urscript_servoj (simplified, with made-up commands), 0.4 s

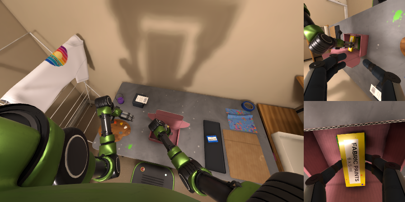R joints -41 7 70 -35 -100 -40, 429 -22 834, 20 -2 -98, 6 100 -1, 45, tips 0 -33 145, 12 29 146, -12 29 146. L joints 25 -4 110 12 -107 -116, 411 246 1021, 0 -77 -64, 11 64 -76, 39, tips 0 29 145, 12 -27 146, -12 -28 146. Torso joints 791. Base. Camera 102 17 1785, 54 11 -83, 21 -98 0
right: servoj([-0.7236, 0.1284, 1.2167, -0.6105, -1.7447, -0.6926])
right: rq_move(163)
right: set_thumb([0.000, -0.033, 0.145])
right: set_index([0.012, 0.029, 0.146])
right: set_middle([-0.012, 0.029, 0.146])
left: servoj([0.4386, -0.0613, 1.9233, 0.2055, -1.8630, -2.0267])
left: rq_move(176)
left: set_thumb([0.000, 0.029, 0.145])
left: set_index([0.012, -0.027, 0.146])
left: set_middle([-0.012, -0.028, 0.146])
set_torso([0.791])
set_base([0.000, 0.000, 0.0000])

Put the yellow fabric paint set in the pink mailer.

right: servoj([-0.6894, 0.2117, 1.0075, -0.5606, -1.6636, -0.6992])
right: rq_move(193)
right: set_thumb([0.000, -0.024, 0.143])
right: set_index([0.012, 0.022, 0.144])
right: set_middle([-0.012, 0.021, 0.144])
left: servoj([0.4394, -0.0622, 1.9241, 0.2062, -1.8631, -2.0273])
left: set_thumb([0.000, 0.030, 0.146])
set_base([0.000, 0.000, 0.0001])
